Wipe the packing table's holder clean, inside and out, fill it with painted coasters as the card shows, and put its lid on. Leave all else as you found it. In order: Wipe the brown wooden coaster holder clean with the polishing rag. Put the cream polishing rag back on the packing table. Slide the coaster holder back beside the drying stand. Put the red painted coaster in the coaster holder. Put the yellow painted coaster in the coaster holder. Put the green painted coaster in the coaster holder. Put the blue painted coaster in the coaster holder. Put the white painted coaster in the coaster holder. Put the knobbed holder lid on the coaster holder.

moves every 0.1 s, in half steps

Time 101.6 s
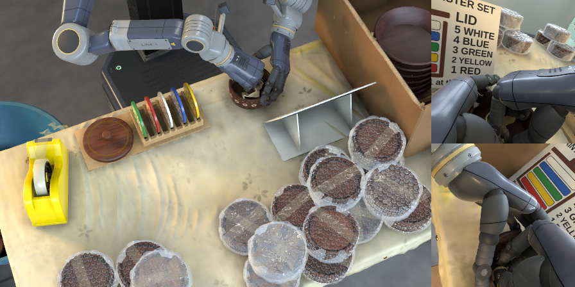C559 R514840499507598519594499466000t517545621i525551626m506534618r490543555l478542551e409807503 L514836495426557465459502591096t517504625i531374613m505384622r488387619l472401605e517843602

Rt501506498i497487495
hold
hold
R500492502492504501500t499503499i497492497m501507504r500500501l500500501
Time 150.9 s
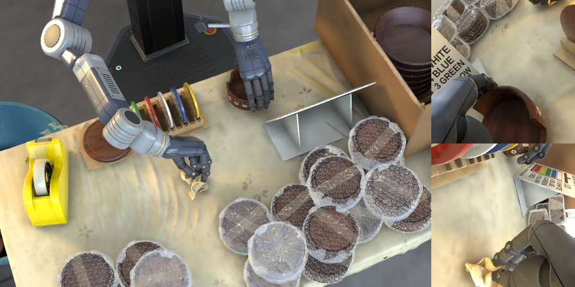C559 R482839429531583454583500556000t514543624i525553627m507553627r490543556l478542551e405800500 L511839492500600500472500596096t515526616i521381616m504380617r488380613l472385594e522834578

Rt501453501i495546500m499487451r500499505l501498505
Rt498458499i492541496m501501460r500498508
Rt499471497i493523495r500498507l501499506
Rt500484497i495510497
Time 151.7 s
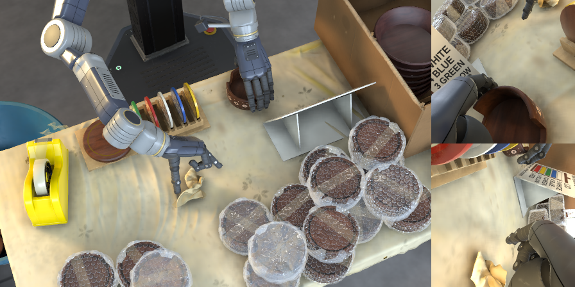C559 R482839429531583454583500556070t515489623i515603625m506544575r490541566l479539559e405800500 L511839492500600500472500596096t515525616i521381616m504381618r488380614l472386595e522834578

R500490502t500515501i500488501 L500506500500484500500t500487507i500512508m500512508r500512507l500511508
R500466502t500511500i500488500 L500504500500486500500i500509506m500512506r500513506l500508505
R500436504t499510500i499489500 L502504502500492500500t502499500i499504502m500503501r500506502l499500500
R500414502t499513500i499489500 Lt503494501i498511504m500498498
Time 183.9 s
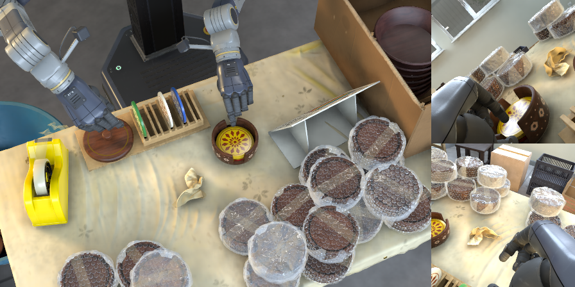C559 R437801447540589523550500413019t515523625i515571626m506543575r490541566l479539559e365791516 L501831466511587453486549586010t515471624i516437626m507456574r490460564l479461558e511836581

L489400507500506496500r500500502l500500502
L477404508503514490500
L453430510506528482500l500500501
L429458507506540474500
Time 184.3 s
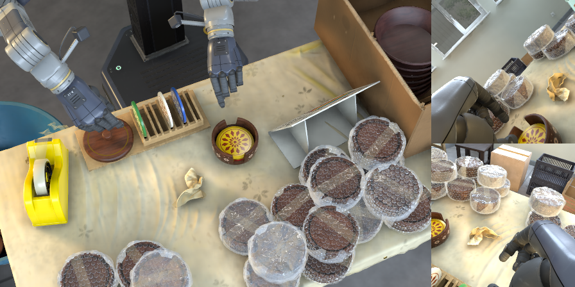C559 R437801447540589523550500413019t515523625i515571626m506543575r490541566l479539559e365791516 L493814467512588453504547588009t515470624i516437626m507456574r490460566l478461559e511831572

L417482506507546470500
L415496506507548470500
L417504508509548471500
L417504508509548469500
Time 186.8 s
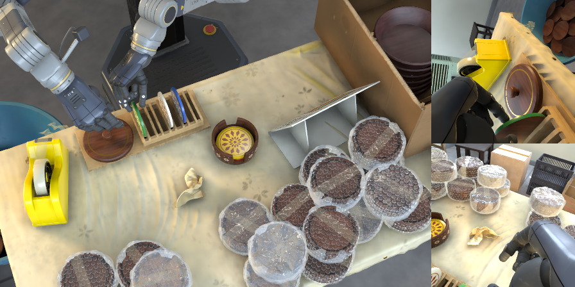C559 R437801447540589523550500413019t515523625i515571626m506543575r490541566l479539559e365791516 L444824470520585451592500538006t515468624i515439626m507456574r490460566l479461559e503813555

Lt500495500i501507500
Lt500495500i501507500
Lt500495500i501507500
Lt500497500
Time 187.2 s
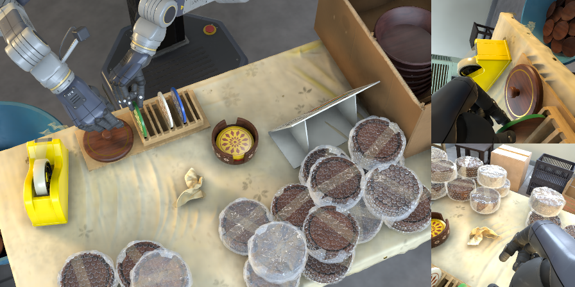C559 R437801447540589523550500413019t515523625i515571626m506543575r490541566l479539559e365791516 L444823470520585451592500538000t515464625i516445626m507456574r490460566l479461559e503813555

Lt501496498i501507497m500500499
L502494502t501490496i501509496m500500497r500500498l500499498
L502474502t502486495i502511496r500500497l501500497
L502450504t501485495i502509496m500500497r500500497l501499497
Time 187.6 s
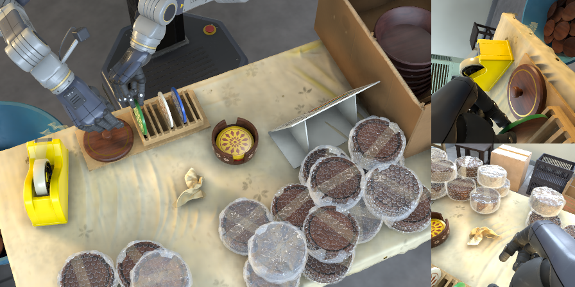C559 R437801447540589523550500413019t515523625i515571626m506543575r490541566l479539559e365791516 L444820470520585451592500538000t515466625i517449625m507456572r490460564l479461557e503812554

L500426504t501487496m500500497r500500497l501499498
L502414502i501508497m500500497r500500497l500500498
L514410499497492506500m500500497r500500497l500500498
L530420499493484511500
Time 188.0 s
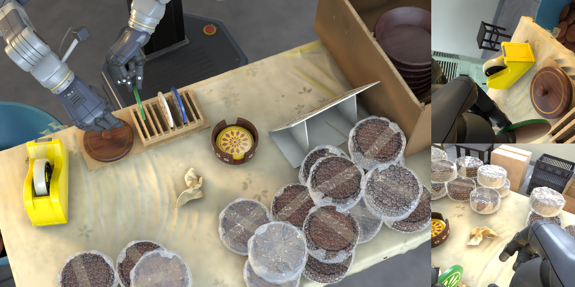C559 R437801447540589523550500413019t515523625i515571626m506543575r490541566l479539559e365791516 L446802469520584450591503542000t514466625i517449625m507456568r490460560l479460554e502804549

L557458493488472519500t502486496i501507497m500500497r500499497l500499498
L577500489483462529500
L586522486479456532500t503486496m500500497r500499498l500499498
L588526486479456532500
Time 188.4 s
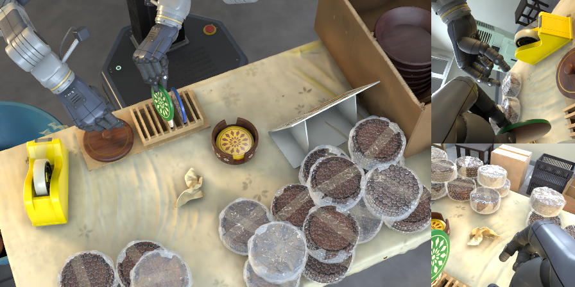C559 R437801447540589523550500413019t515523625i515571626m506543575r490541566l479539559e365791516 L462802466517582445572528563000t514466625i517449625m507456565r490459558l478459552e509814555

L585526488479456532500m500499498r500499498l500499498
L585526488479454530500
L586524486479454530500
L584524486479456532500r499498500
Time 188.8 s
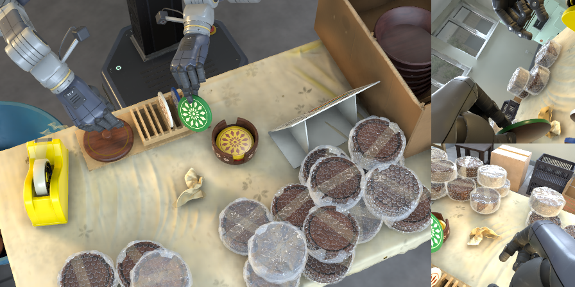C559 R437801447540589523550500413019t515523625i515571626m506543575r490541566l479539559e365791516 L481807462517577439538552576000t515466625i517449625m507455563r490458556l478458551e512827567

L584526486479456532500
L584526486479456530500
L584526486479456530500
L577524489479458528500
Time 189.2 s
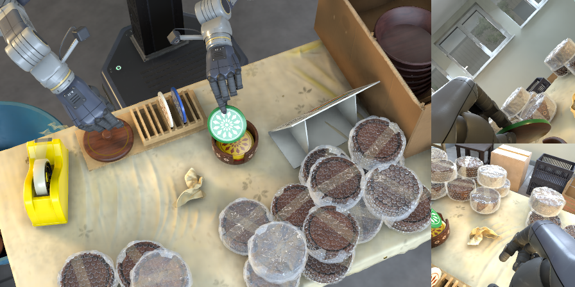C559 R437801447540589523550500413019t515523625i515571626m506543575r490541566l479539559e365791516 L499813459521572433499568573000t515466625i517449625m507455563r490457556l478458551e510833576

L547514494486474519500
L516502499
hold
L500500502500498498500
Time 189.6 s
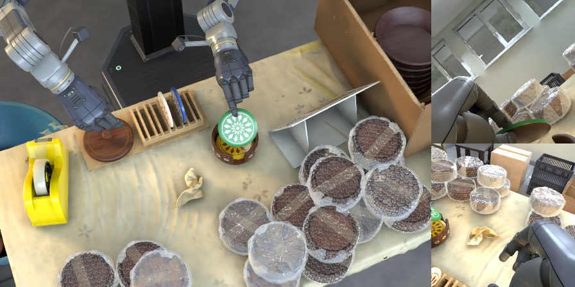C559 R437801447540589523550500413019t515523625i515571626m506543575r490541566l479539559e365791516 L503814458522570432490571570000t515466625i517449625m507455563r490457556l478458551e508835578

hold
hold
L502518504500504504500t504485495i501506497
L502540504499508508500
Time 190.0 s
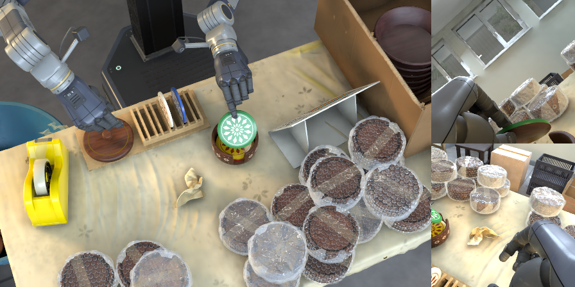C559 R437801447540589523550500413019t515523625i515571626m506543575r490541566l479539559e365791516 L503817458520571432490571570000t515466625i517449625m507455563r490457556l478458551e508835579

L504548504
L502538504
L500522502
hold
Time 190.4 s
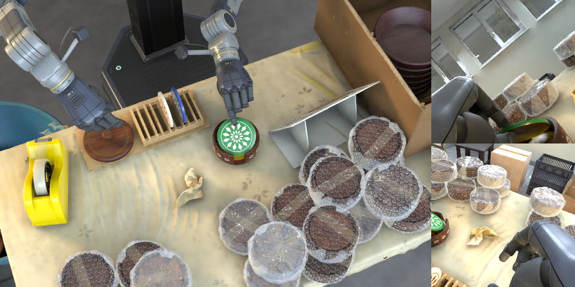C559 R437801447540589523550500413019t515523625i515571626m506543575r490541566l479539559e365791516 L503824458518570431490571570000t515466625i517449625m507455563r490457556l478458551e509837582

hold
hold
L504506504502500502500t502492498i501503499
L501514506504500502500t500499500i500499500
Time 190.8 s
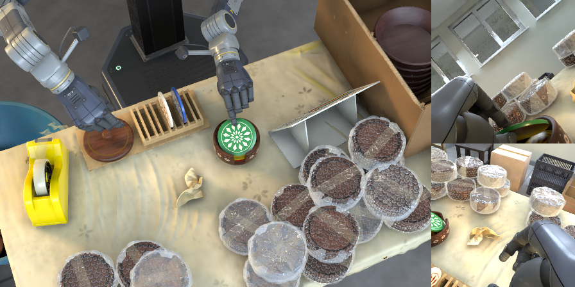C559 R437801447540589523550500413019t515523625i515571626m506543575r490541566l479539559e365791516 L503825459517571432489570571000t515467625i517449625m507455563r490457556l478458551e509837583

L501520506508500503500t500501500i499498501
L502522504512502503500t501502500i499497501
L502522504516502505500t501502499i499495501
L500522504518502506500t501506499i499490500m500501503r500501502l500501501
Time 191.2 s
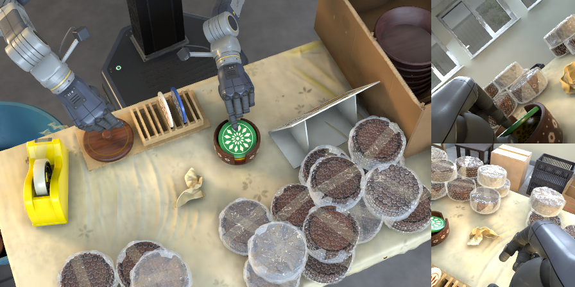C559 R437801447540589523550500413019t515523625i515571626m506543575r490541566l479539559e365791516 L503831459514578439488562577006t515471625i516445626m507455563r490457556l478458551e509837582

L499520506518502504500t500507499i498486499m500501506r500502506l501503503
L499518508516502503500t500506499i499487498m500502505r500501504l500501504
L499512514514502503500t500502500i500496499m500502504r500503504l500501503
L498506520512500503500t500499500i500502500m500501504r500502504l501501505
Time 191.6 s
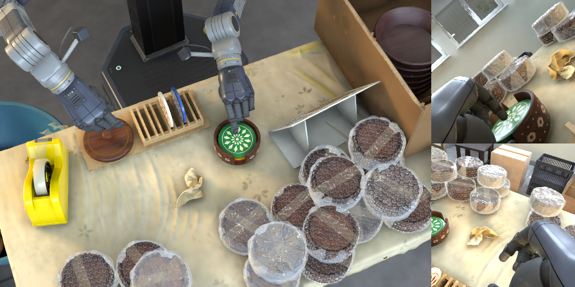C559 R437801447540589523550500413019t515523625i515571626m506543575r490541566l479539559e365791516 L502835462512585448487553584017t515477624i515433625m507458570r490460562l478460555e510836581

L498504524510500503500
L496496524508500503500t500497500l501500504
L498454518t500496500m500499502r500499501
L497410512502502498500t500495500i500501500r500499501
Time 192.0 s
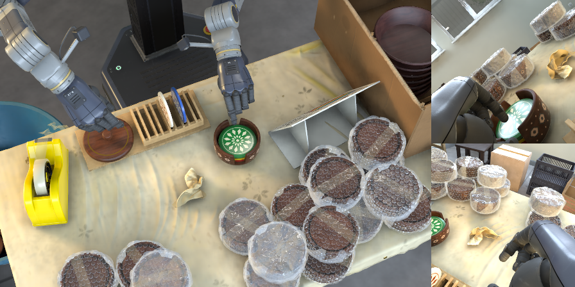C559 R437801447540589523550500413019t515523625i515571626m506543575r490541566l479539559e365791516 L502829466511587452487549586012t515473624i515436625m507457573r490460565l479461560e510836581

L483398512503516490500
L468412519506530480500m499500501
L456442522507542472500
L448472523509550469500
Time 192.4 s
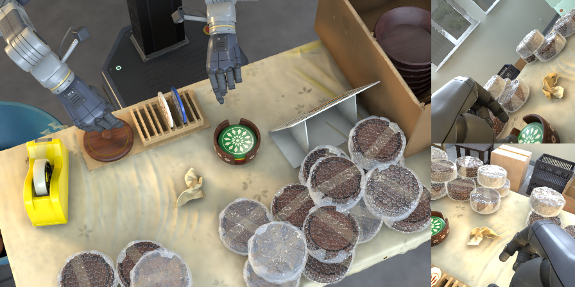C559 R437801447540589523550500413019t515523625i515571626m506543575r490541566l479539559e365791516 L494813469513587453516545588009t515470624i515436625m506457574r490460566l479461560e511831572

L446494523509554467500
L446502523509554467500
L446504523509552467500
L446504523509552467500
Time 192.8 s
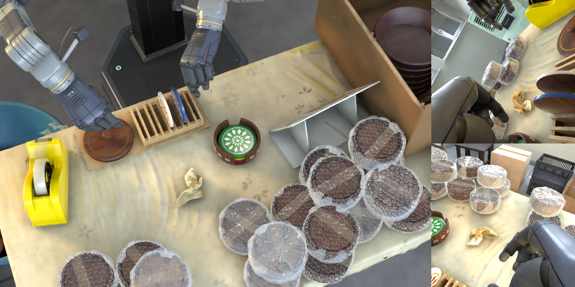C559 R437801447540589523550500413019t515523625i515571626m506543575r490541566l479539559e365791516 L482814474517587453559529575009t515470624i515436625m506457574r490460566l479461560e514828569

L444504523509554467500
L446504523509554467500
L445504525509552467500
L450504523509548471500
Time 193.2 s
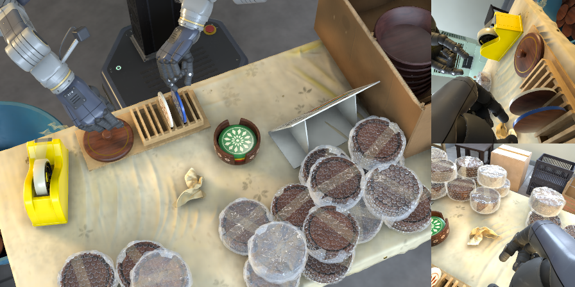C559 R437801447540589523550500413019t515523625i515571626m506543575r490541566l479539559e365791516 L470815479521585452588505547009t515470624i515436625m506457574r490460566l479461560e515822563

L468502515506532482500
hold
hold
hold
